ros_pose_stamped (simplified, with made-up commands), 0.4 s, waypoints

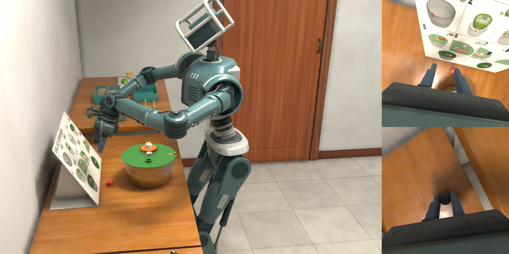R 540 -357 26, 31 -14 -94, -40 -92 0, 25. L 553 179 220, 34 -3 -94, -10 -100 0, 42. Base. Camera 641 1868 1007, -25 -89 -39, -96 27 0
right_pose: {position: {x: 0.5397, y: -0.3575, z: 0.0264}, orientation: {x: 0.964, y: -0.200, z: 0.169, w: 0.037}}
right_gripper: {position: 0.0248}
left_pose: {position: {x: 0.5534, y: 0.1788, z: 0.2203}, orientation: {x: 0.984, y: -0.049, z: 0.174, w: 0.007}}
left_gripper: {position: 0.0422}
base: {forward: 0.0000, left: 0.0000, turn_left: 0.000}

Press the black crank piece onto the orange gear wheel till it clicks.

right_pose: {position: {x: 0.5167, y: -0.3240, z: 0.0793}, orientation: {x: 0.975, y: -0.141, z: 0.169, w: 0.023}}
right_gripper: {position: 0.0001}
left_pose: {position: {x: 0.5534, y: 0.1788, z: 0.2203}, orientation: {x: 0.983, y: -0.050, z: 0.174, w: 0.006}}
base: {forward: -0.0001, left: 0.0002, turn_left: 0.000}
